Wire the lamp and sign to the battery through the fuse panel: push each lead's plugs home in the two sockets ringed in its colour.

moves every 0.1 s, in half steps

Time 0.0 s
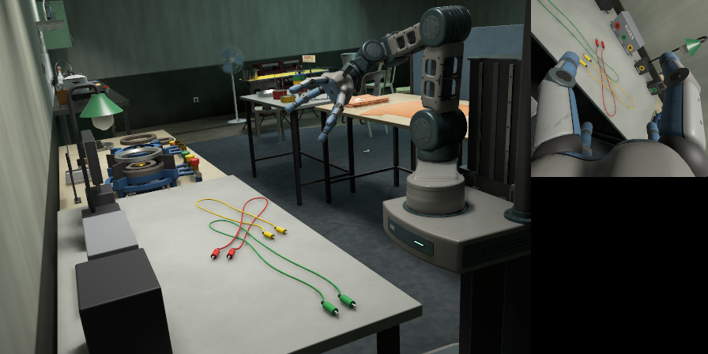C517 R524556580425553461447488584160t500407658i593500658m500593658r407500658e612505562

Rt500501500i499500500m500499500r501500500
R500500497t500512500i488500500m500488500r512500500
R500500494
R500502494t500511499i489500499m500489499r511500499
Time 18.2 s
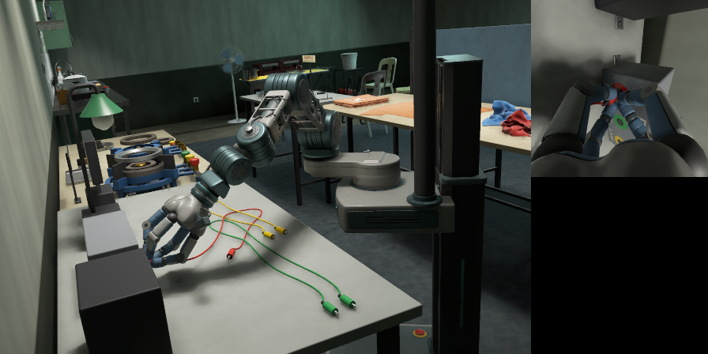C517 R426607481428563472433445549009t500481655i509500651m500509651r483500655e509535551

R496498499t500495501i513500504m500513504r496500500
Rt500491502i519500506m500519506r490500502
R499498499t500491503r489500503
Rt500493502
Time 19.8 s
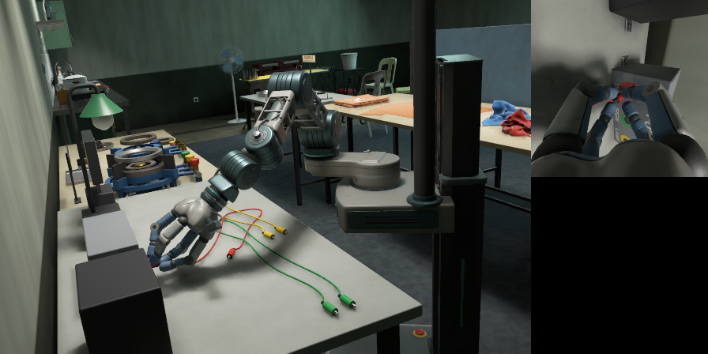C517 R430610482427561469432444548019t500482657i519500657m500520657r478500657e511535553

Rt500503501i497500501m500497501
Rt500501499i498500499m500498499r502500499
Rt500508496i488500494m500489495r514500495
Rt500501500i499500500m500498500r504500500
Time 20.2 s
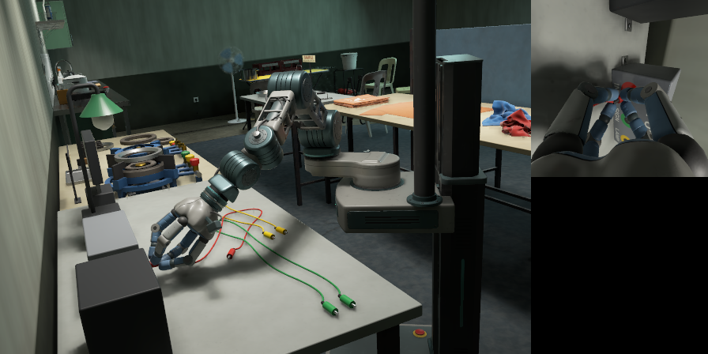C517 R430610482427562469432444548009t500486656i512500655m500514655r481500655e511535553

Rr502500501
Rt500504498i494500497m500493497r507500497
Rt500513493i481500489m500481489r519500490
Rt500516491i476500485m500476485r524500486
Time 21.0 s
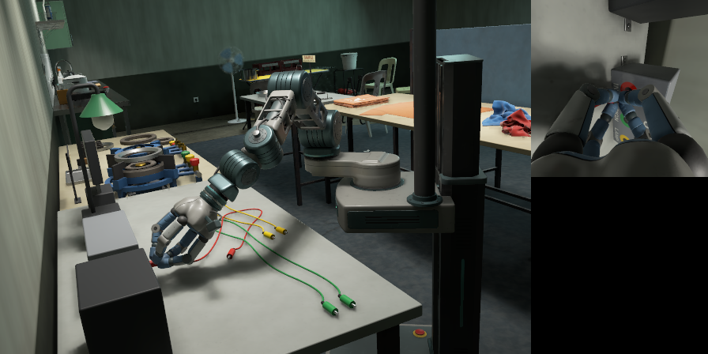C517 R430610482427562469432444548004t500488656i508500654m500511655r483500656e511535553

R483498497
R480498497r514500493
R479500495i489500494m500487493
R476500495i490500494
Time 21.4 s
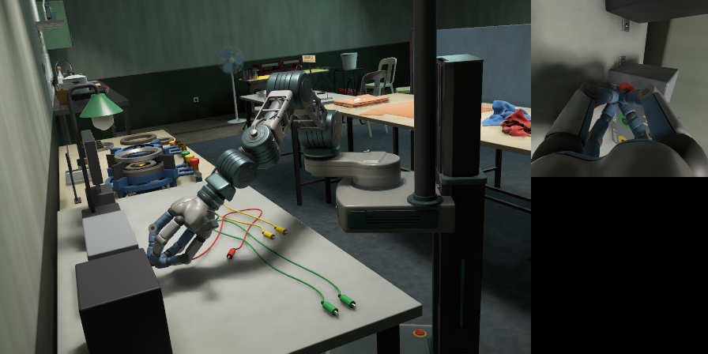C517 R429609482428562469432444548005t500488656i508500654m500512655r483500656e510535552

R477502497
hold
hold
hold
R486500500i489500494r515500493
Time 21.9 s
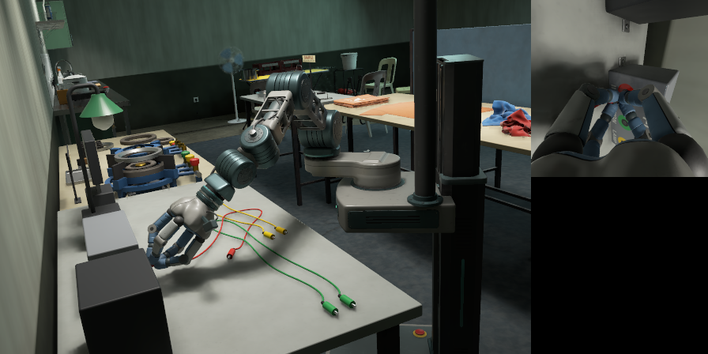C517 R429609481428562469432444547005t500488656i508500654m500511655r483500656e510535552

R493500501
R499500501
R504500501
hold
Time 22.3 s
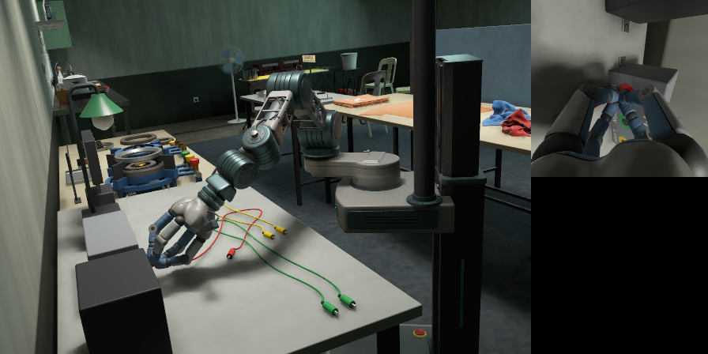C517 R429609482427561469432444548005t500488656i509500654m500512655r483500656e510535552

Rt500506497i492500496m500490495r511500495
Ri491500495m500489494r511500494
Rt500507497
Rt500505498i494500497m500492496r509500496
Rt500500499i500500499m500497498r504500497
R500498500t500491501i511500502m500508501r496500500
R500496500t500485501i518500502m500515501r491500501
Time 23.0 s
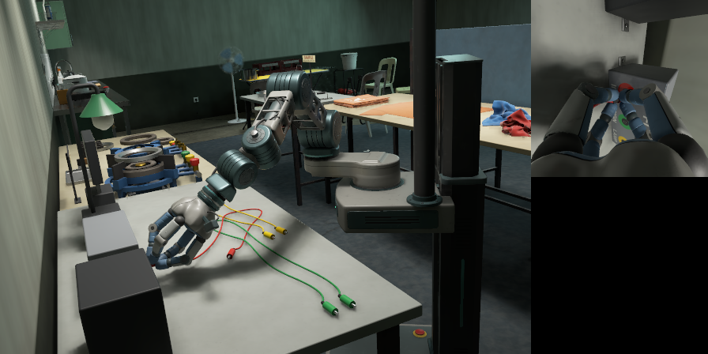C517 R429609482427561469432444548009t500485656i511500655m500513656r481500656e510535552

R503496500t500485502i517500503m500515502r490500502
R504494501t500491501
R504494504t500497501
Rr499500500
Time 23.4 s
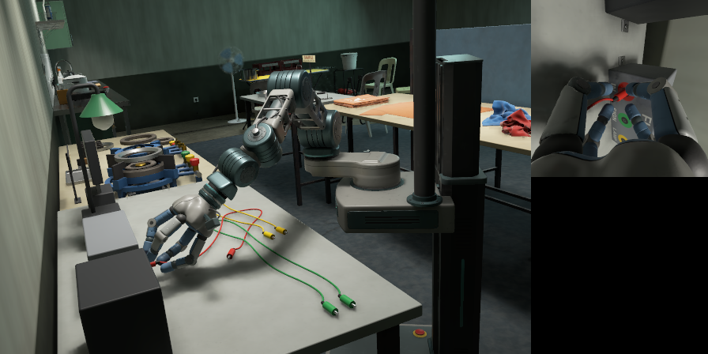C517 R430608482427562469432444548038t500471658i527500658m500528657r472500658e511534553

Rt500501500
hold
hold
R507494502e508500509
R514486506
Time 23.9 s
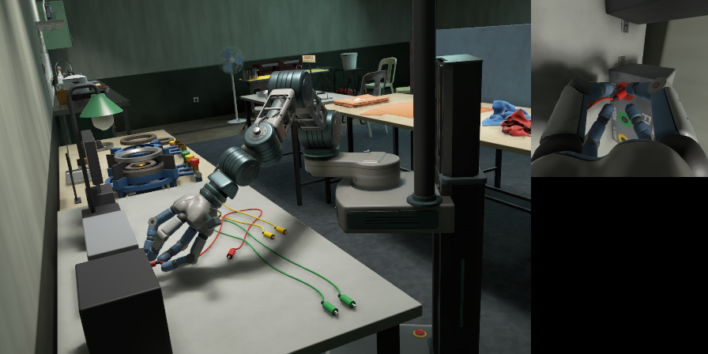C517 R431607482427562469432444548037t500472658i528500658m500528658r472500658e512534553

R522478515
R529476522500498500500
R533476526503494494500
R532476530507488487500
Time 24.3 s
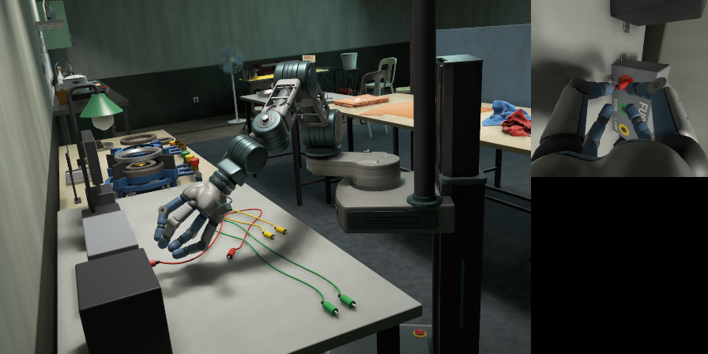C517 R437602487430564468430445545037t500472658i528500658m500528658r472500658e515529559

R529480533510482479500
R529484533513478476500
R529486536515474475500
R530488537516472476500
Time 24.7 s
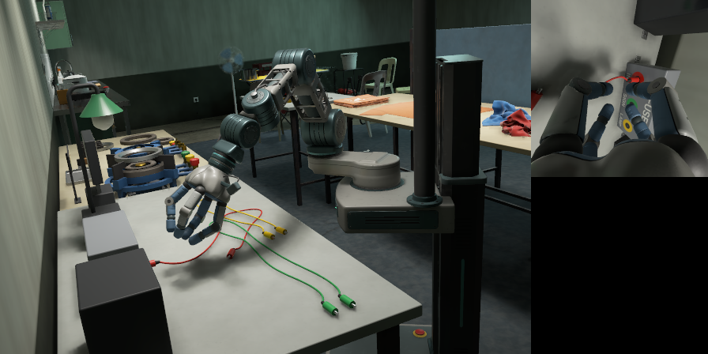C517 R444599494447577464415454527037t500472658i528500658m500528658r472500658e516522570

R528488540516472476500
R526492539516470479500
R526494539514468483500
R528496540513466488500
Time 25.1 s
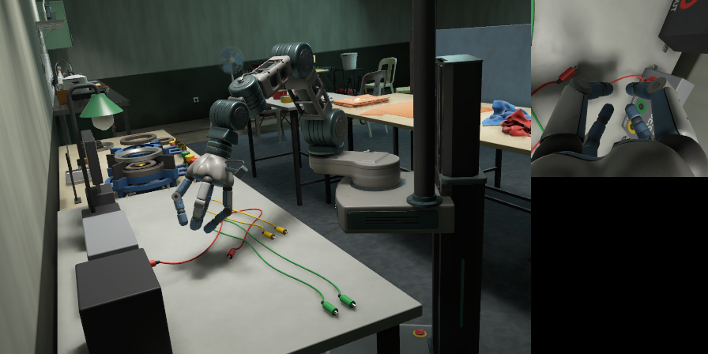C517 R450598502465586464407464503037t500472658i528500658m500528658r472500658e515518579

R529498542509464492500
R529502542501462496500
R526504542496462501500
R527506543490464504500
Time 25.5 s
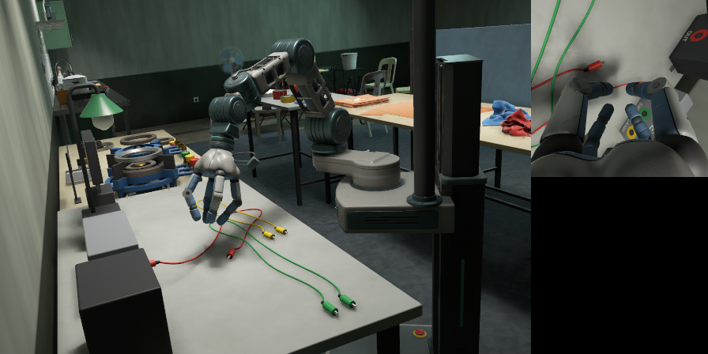C517 R457598511477587456409464478037t500472658i528500658m500528658r472500658e516516588

R527510543486466505500
R526514542483468505500
R522518534483470505500
R516522526483476503500
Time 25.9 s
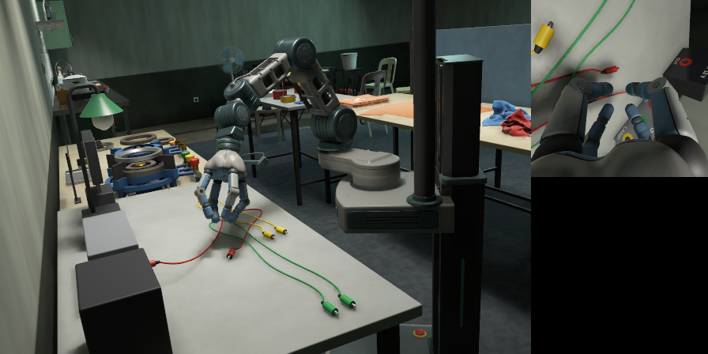C517 R462601518484580442418457463037t500472658i528500658m500528658r472500658e518515598

R511522514487484501500
R506518506493490501500
R503512500496494501500
R500506500
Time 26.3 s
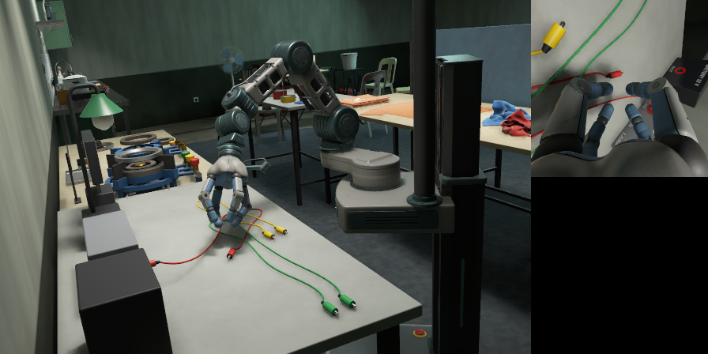C517 R463604519488576437421454460037t500472658i528500658m500528658r472500658e516517600

hold
hold
hold
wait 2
R506516480490500501500
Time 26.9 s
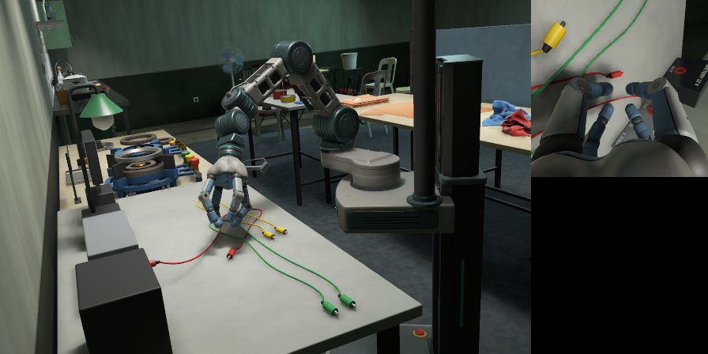C517 R463605519488576436421453460037t500472658i528500658m500528658r472500658e516517600

R513532462477500502500
R518538452472500505500
R516536456474500505500
R509536469483500503500
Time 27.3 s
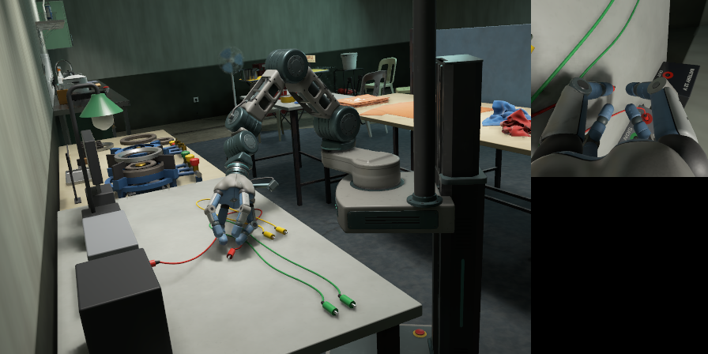C517 R467612509486563424422445469037t500472658i528500658m500528658r472500658e512522596

R502534482t500502499i498500499m500499499r501500499
R497526494t500505498i494500498m500494498r506500498e496522493
R500518500t500504500i496500500m500496500r504500500
R501512501t500502499i497500499m500497499r503500499
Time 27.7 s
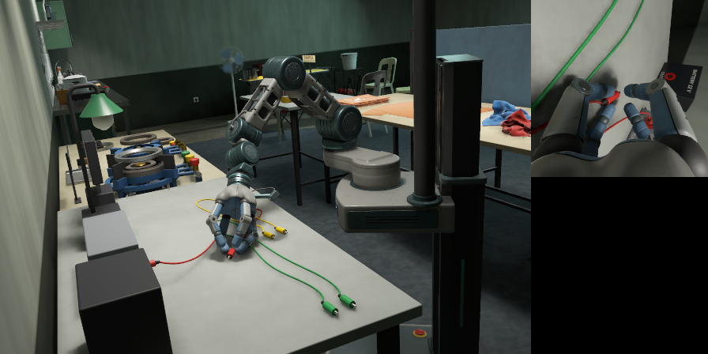C517 R467617508486562423422444470029t500476657i524500657m500524657r476500657e509527594

R500512500t500502501i498500501m500498501r502500501
R500508500t500501499i497500499m500498499r502500499
R500508500t500503499i493500497m500494498r505500498
R500508500t500503498i493500496m500493497r506500497
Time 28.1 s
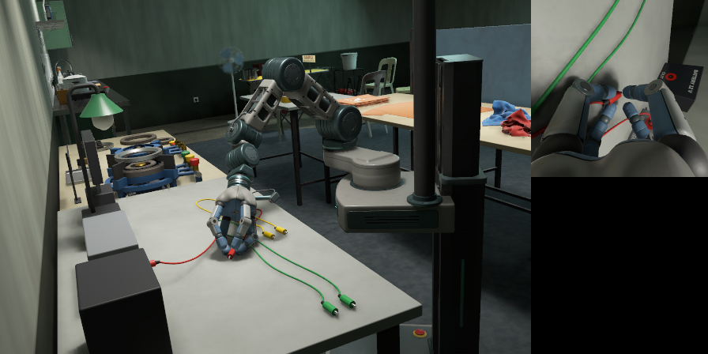C517 R467618508486561422423444470024t500479656i521500656m500522656r479500656e509528593

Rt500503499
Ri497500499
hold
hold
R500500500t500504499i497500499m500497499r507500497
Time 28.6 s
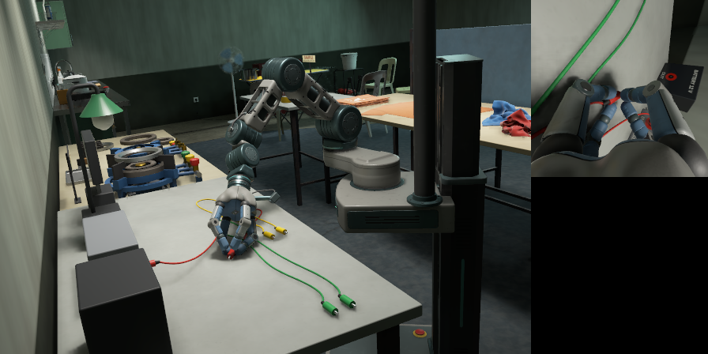C517 R467618508486561422422444470018t500480655i515500654m500516654r480500655e509528593

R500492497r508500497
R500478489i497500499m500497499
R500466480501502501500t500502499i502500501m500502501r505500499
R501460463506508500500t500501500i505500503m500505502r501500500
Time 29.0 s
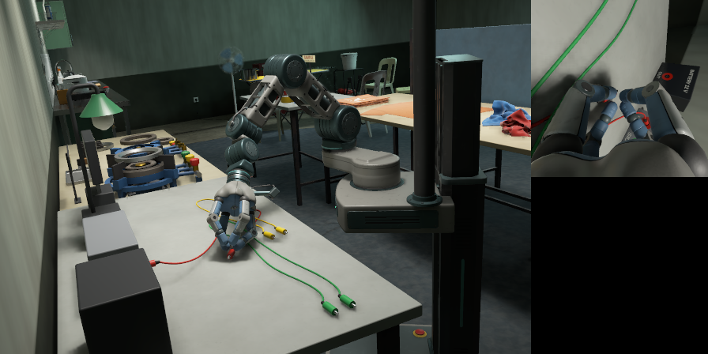C517 R466613505485562423422445470015t500481655i514500653m500515654r483500655e511526593

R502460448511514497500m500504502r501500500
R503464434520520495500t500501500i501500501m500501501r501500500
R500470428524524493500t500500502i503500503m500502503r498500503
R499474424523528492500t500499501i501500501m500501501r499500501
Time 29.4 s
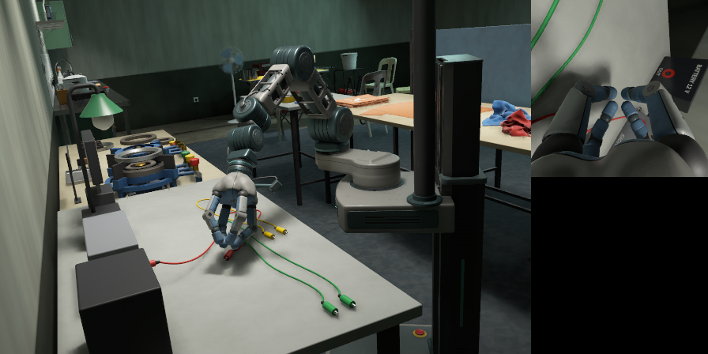C517 R467606491478573436416452475018t500481657i518500656m500518656r482500656e516520584

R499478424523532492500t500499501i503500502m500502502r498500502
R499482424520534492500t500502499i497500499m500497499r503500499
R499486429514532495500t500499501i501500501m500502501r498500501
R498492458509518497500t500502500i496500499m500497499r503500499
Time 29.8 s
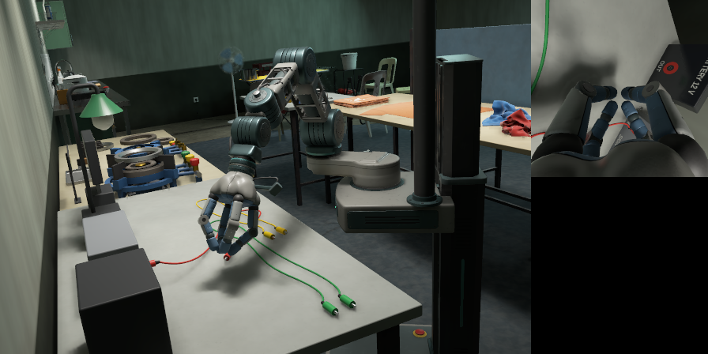C517 R466603476470582451409459489019t500481657i518500657m500518657r482500657e516521569

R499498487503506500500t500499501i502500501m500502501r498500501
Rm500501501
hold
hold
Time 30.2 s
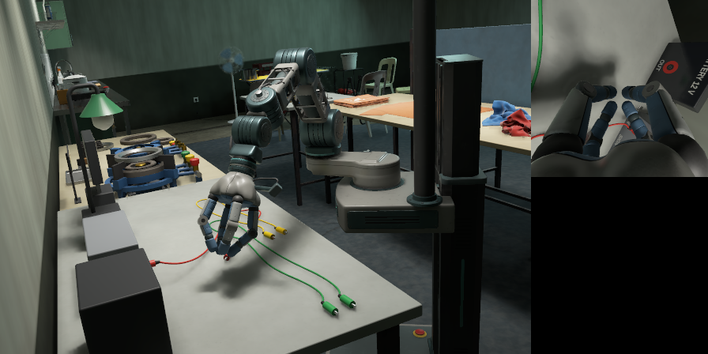C517 R466603476469582452409459489020t500480658i519500657m500519657r481500657e516521567

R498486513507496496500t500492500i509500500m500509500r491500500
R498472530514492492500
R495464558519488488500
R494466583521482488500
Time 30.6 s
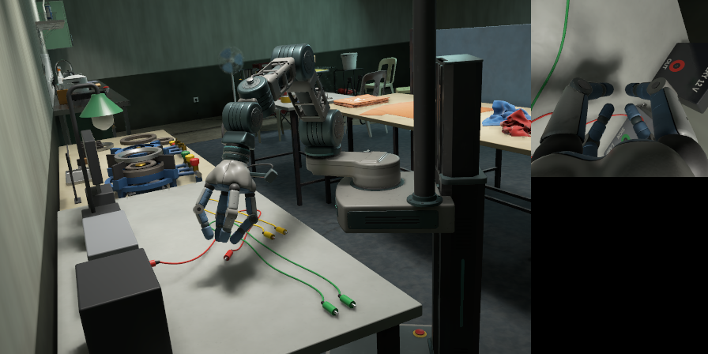C517 R466599482475587457408465482035t500473658i527500657m500527657r473500657e515519570

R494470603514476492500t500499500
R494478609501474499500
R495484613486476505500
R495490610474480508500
